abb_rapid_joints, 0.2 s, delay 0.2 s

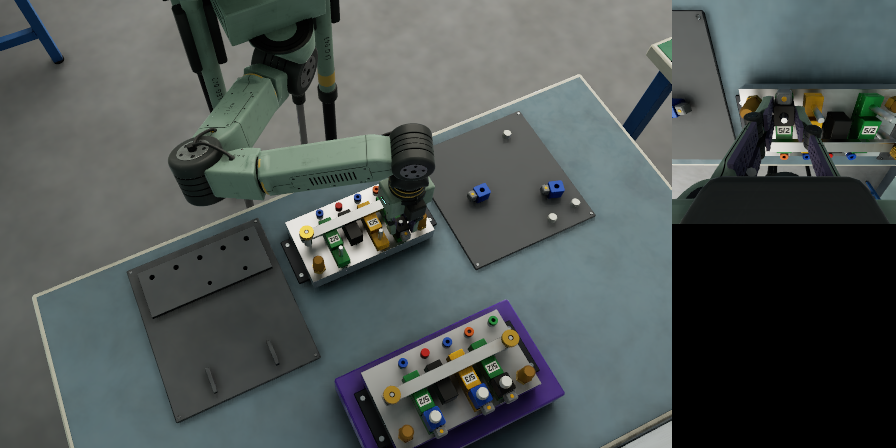R joints 50 105 -70 112 -68 102 -113, 640 64 85, 0 0 -100, 0 -100 0, 25. Torso joints 573. Base. Camera 1079 -246 1149, -41 17 -90, 41 91 -2
MoveAbsJ [50.2,105.0,-69.7,111.7,-68.0,102.3,-113.3], vmax, fine, tool0;
g_MoveTo 25.4;
Set_torso [572.7];
Set_base [0.0,0.0,0.0];

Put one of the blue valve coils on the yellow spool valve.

MoveAbsJ [50.2,104.9,-69.9,111.9,-68.2,102.2,-113.2], vmax, fine, tool0;
g_MoveTo 40.4;
Set_base [-0.1,0.0,0.0];
